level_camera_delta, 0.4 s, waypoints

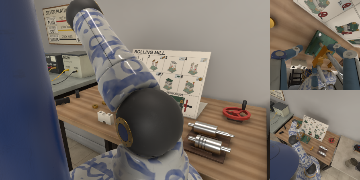R -74 288 777, 27 95 -17, 78 -32 -54, 78, tips 0 -46 147, 42 23 147, -42 23 147. Base. Camera 383, -1 33 94, 100 4 0

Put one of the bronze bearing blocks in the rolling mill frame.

R501536500498500497485t500500500i471497494m528497494 B500500500
